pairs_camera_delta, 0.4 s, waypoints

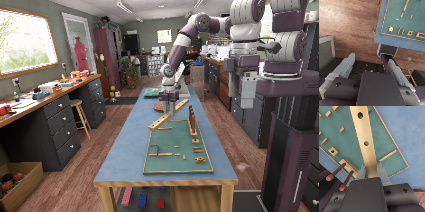R 53 41 952, 5 96 27, -87 -9 49, 29. L 232 -24 519, 8 94 34, 6 -35 94, 94. Base. Camera 484, -7 -94 -34

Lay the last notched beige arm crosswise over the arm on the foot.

R: position x=-41 y=-66 z=+137 rotation rx=+2.9 ry=+26.3 rz=+9.3 grip=-29 | L: position x=+0 y=+0 z=+0 rotation rx=-0.1 ry=+0.0 rz=+0.0 | base forward=+0 left=+0 turn_left=+0.0
